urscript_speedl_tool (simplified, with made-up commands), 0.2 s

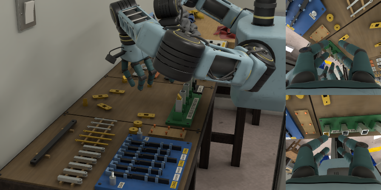R 123 425 1249, 21 97 -7, 31 0 95, 23, tips 19 -20 131, 19 20 131, -19 19 131, -19 -19 131. L 3 416 1164, 22 96 15, -60 1 80, 22, tips 19 19 131, 19 -19 131, -19 -19 131, -19 19 131. Base. Camera 573, 1 37 93, 100 -2 0

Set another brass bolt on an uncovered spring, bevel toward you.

right: speedl(in_tool([0.175, 0.154, -0.008, 0.10, -0.01, 0.40]), a=5)
right: rq_move(201)
right: set_thumb([0.000, 0.000, 0.000])
right: set_index([0.000, 0.000, 0.000])
right: set_middle([0.000, 0.000, 0.000])
right: set_ring([0.000, 0.000, 0.000])
left: speedl(in_tool([0.012, 0.167, 0.036, -0.39, -0.04, -1.35]), a=5)
left: rq_move(204)
left: set_thumb([0.000, 0.000, 0.000])
left: set_index([0.000, 0.000, 0.000])
left: set_middle([0.000, 0.000, 0.000])
left: set_ring([0.000, 0.000, 0.000])
set_base([0.000, 0.000, 0.00])
